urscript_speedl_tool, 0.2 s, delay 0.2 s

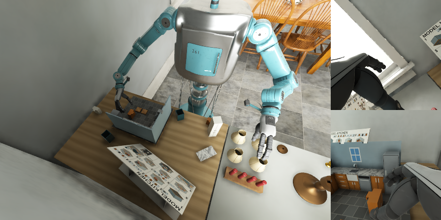R -313 820 596, 55 69 -48, -53 -15 -83, 68, tips 15 5 124, 23 88 126, 7 89 125. L 345 615 220, -16 85 -50, 26 52 81, 96, tips 15 12 123, 21 -106 124, 4 -106 125. Base. Camera 917, -5 82 56, 100 6 0

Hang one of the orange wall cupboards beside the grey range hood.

speedl(in_tool([0.001, 0.003, 0.002, 0.00, 0.00, 0.00]), a=5) # right
rq_move(73) # right
set_thumb([0.000, 0.000, 0.000]) # right
set_index([0.000, 0.000, 0.000]) # right
set_middle([0.000, 0.000, 0.000]) # right
speedl(in_tool([0.000, 0.000, 0.000, 0.00, 0.00, 0.00]), a=5) # left
rq_move(0) # left
set_thumb([0.000, 0.000, 0.000]) # left
set_index([0.000, 0.000, 0.000]) # left
set_middle([0.000, 0.000, 0.000]) # left
set_base([0.000, 0.000, 0.00])
